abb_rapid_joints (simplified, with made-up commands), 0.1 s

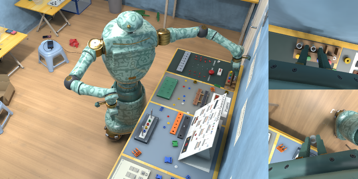R joints 87 44 -72 99 123 -123 0, 531 -231 139, 0 0 -100, -100 -7 0, 18. L joints 113 97 -116 59 113 -73 33, 320 795 81, 17 20 -97, 77 -63 0, 27. Torso joints 244. Base. Camera 1547 -378 1479, -66 19 -73, 27 96 1
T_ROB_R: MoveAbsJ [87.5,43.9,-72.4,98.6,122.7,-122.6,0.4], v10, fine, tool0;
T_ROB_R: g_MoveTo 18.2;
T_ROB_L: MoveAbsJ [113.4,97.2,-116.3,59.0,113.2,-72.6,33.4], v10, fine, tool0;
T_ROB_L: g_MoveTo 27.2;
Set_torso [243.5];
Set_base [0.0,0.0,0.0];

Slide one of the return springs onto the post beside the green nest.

T_ROB_R: g_MoveTo 0.0;
T_ROB_L: MoveAbsJ [111.9,95.5,-119.3,57.1,115.5,-68.6,31.1], v150, fine, tool0;
Set_base [0.0,0.3,0.0];
